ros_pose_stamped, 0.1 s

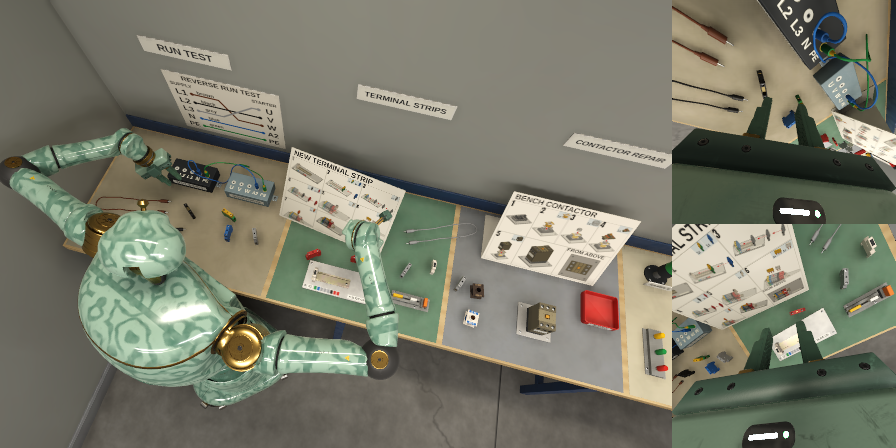R 489 -293 314, 36 13 -93, 3 -99 -13, 34. L 336 401 171, 16 -36 -92, 79 -51 34, 33. Base. Camera 44 -457 1415, 36 21 -91, 58 -82 4
right_pose: {position: {x: 0.4893, y: -0.2927, z: 0.3136}, orientation: {x: -0.981, y: -0.004, z: -0.182, w: 0.067}}
right_gripper: {position: 0.0340}
left_pose: {position: {x: 0.3356, y: 0.4008, z: 0.1707}, orientation: {x: 0.868, y: 0.453, z: -0.011, w: 0.202}}
left_gripper: {position: 0.0335}
base: {forward: 0.0000, left: 0.0000, turn_left: 0.000}

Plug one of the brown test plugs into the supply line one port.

right_pose: {position: {x: 0.4895, y: -0.2927, z: 0.3136}, orientation: {x: -0.981, y: -0.004, z: -0.182, w: 0.066}}
left_pose: {position: {x: 0.3086, y: 0.4383, z: 0.1437}, orientation: {x: 0.762, y: 0.609, z: -0.076, w: 0.205}}
